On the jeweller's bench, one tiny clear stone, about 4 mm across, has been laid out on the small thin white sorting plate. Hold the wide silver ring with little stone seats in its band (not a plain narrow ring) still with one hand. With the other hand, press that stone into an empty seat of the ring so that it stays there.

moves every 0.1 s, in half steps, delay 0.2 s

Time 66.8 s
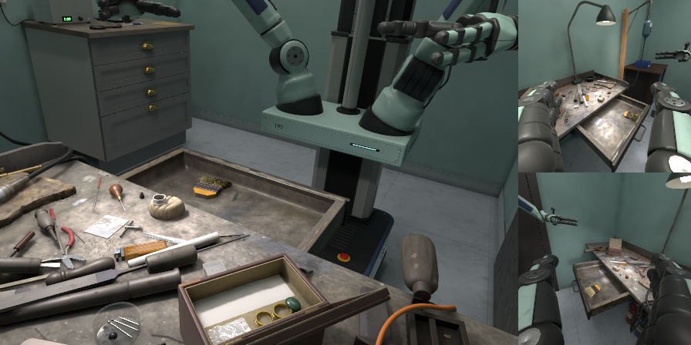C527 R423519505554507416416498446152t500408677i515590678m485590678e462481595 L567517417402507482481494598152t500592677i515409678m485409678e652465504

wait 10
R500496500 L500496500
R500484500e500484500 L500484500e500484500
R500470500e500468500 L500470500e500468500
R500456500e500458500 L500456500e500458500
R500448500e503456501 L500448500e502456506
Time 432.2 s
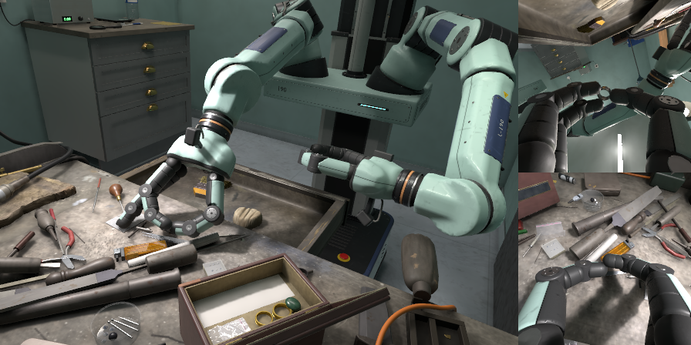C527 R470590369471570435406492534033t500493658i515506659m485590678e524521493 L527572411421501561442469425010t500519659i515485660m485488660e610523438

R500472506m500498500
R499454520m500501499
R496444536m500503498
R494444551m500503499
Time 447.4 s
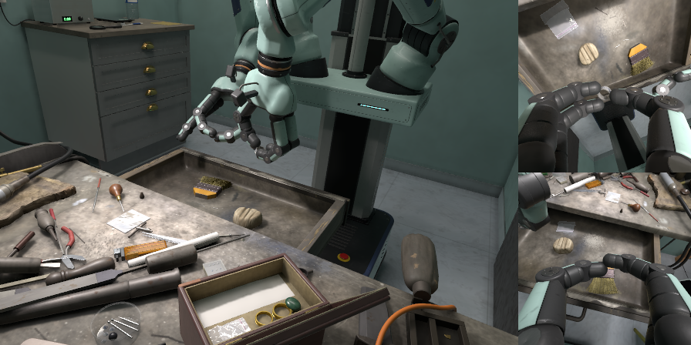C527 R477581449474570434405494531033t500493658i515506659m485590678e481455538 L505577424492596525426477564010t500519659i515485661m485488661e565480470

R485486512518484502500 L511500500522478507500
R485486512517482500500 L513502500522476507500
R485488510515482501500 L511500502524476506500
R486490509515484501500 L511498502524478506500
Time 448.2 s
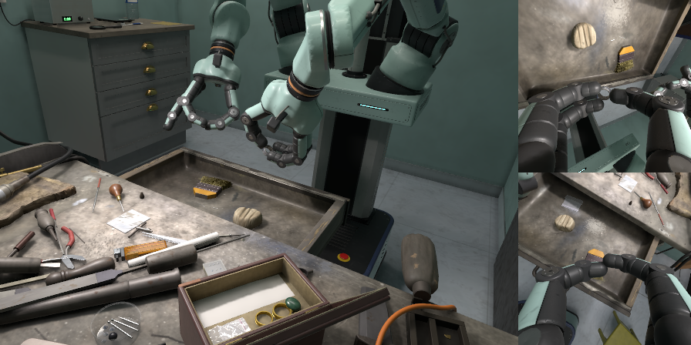C527 R472577454487583446401487503033t500493658i515506659m485590678e490446542 L509576425471583548414455525010t500519659i515485661m485488661e576485459

R510500492515484501500 L511500496524480508500
R510498492516484503500 L511502496524482508500
R510498492516482503500 L512500493526482507500
R510498492516482503500 L512498493527482509500
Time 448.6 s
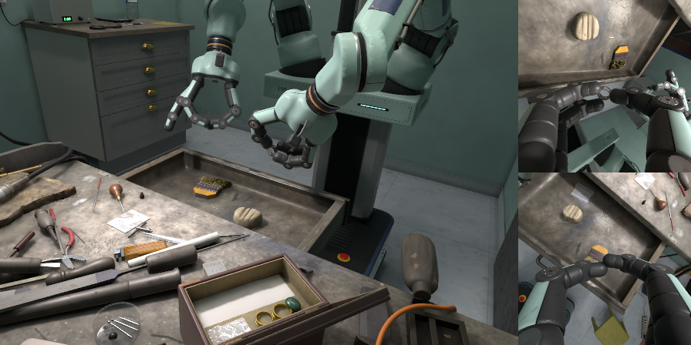C527 R474577452493589455401487489033t500493658i515506659m485590678e499446536 L511576424459572556414449503010t500519659i515485661m485488661e581489454

R508500493516484503500 L512500493525480510500
R510500492516484503500 L511500494525480510500
R512500491515482501500 L511500494527482509500
R510500492515482501500 L511502494526484507500
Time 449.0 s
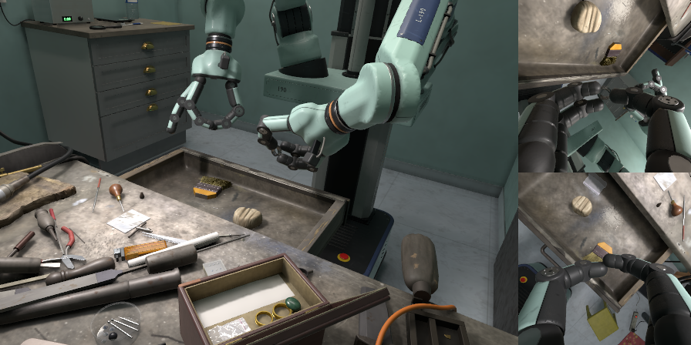C527 R477577451497594466404487474033t500493658i515506659m485590678e506448531 L514576423445556562419445479010t500519659i515485661m485488661e588494449

R510500492516484503500 L507502491526486507500
R512500491516484503500 L505500490528486507500
R515502488515482501500 L505502490530488506500
R520506484515482501500 L502502489530488506500
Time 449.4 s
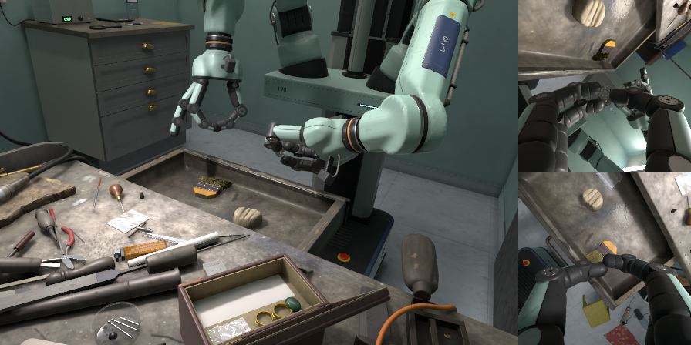C527 R479577450499597475408489462033t500493658i515506659m485590678e510451526 L515575422437542565425446462010t500519659i515485661m485488661e592501445

R528512479516484503500 L502502489531488508500
R534516472516484503500 L503502490531488508500
R536518471515484501500 L505502490530488506500
R534520472513484501500 L501502491530488506500
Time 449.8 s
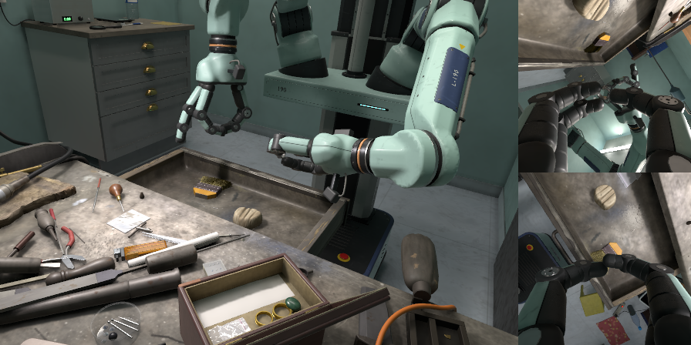C527 R484578446500599486414493450033t500493658i515506659m485590678e514458519 L515575419429525566431454444010t500519659i515485661m485488661e595512442

R536520471513484501500 L501502491529488508500
R534518472513486501500 L503502490526490507500
R525514480509488501500 L504500492521492505500
R515508488504492500500 L500500496513494501500
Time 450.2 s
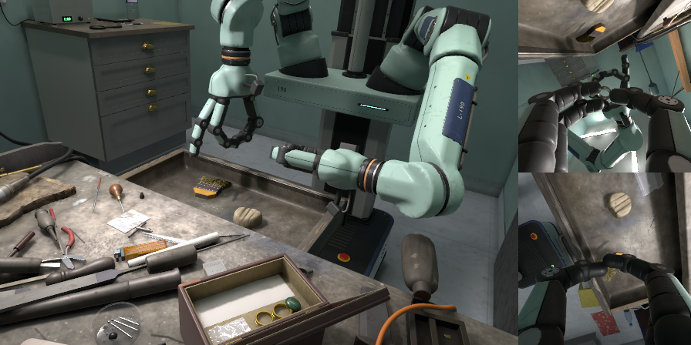C527 R492583440500600497421499439033t500493658i515506659m485590678e519467512 L516575417423507563439464430010t500519659i515485661m485488661e598521441

hold
hold
L501500502501500502500
hold
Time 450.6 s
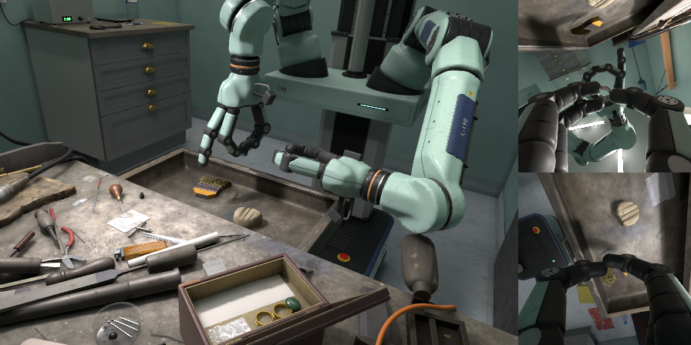C527 R494584438500600501424500436033t500493658i515506659m485590678e519469510 L516575416421501561442469425010t500519659i515485661m485488661e599522440

L500500500500500500500
R502502499
R511510494
R523518487
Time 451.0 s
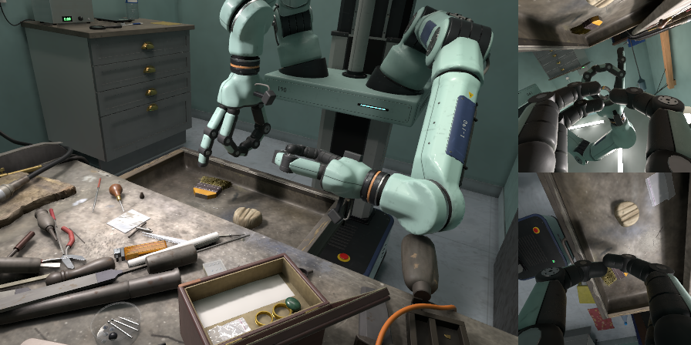C527 R494584438500600500423500436033t500493658i515506659m485590678e519469510 L516575416421501561442469425010t500519659i515485661m485488661e599523440

R533528481
R541534478
R545538477
R544536475500500500500
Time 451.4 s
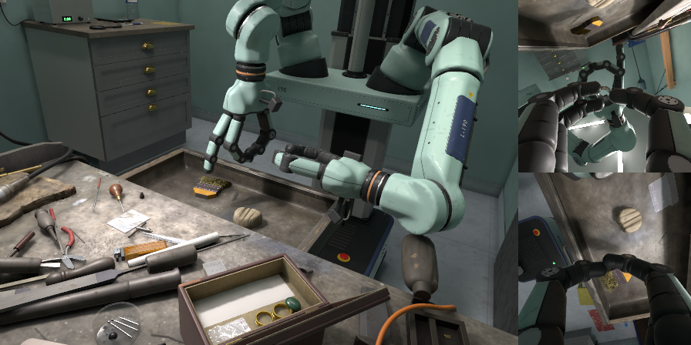C527 R501590434500600501423501436033t500493658i515506659m485590678e523474507 L516575416421501561442469425010t500519659i515485661m485488661e599523440

R535530480
R525520486e519520489
R512510493e513510495
hold
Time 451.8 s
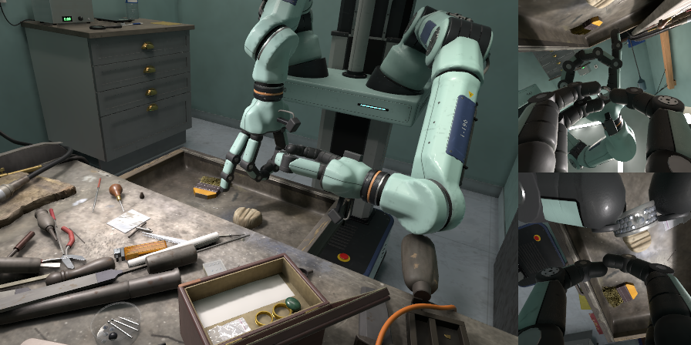C527 R509596430500600501423501436033t500493658i515506659m485590678e527480503 L516575416421501561442469425010t500519659i515485661m485488661e599523440

hold
hold
hold
R488488509498496501500
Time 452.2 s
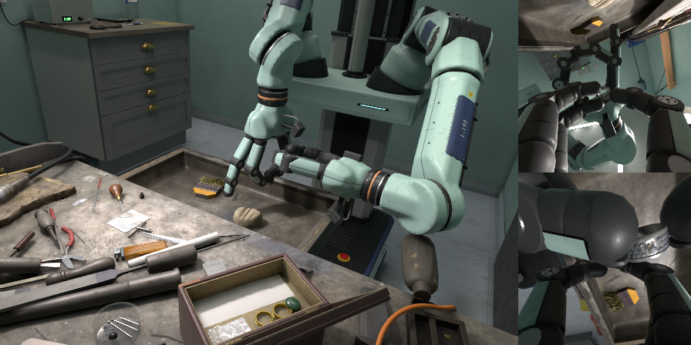C527 R509597430500600501423500436033t500493658i515506659m485590678e528481503 L516575416421501561442469425010t500519659i515485661m485488661e599523440

R473476519497492499500
R461462527496486500500
R455458529494482500500
R465460526491474499500
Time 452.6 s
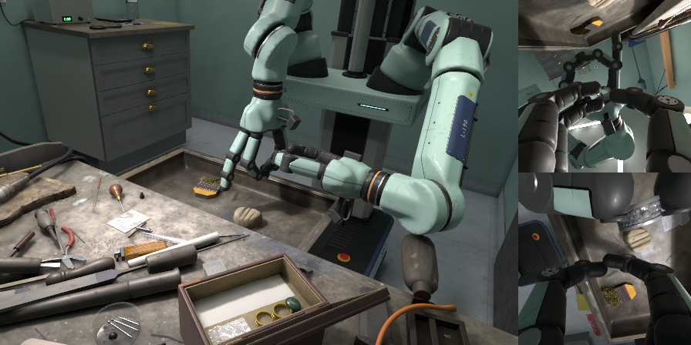C527 R504592433500600498427499431033t500493658i515506659m485590678e524474506 L516575416421501561442469425010t500519659i515485661m485488661e599523440

R475466520491468499500
R484472514489464500500
R487474511489464500500
R487474511489464500500
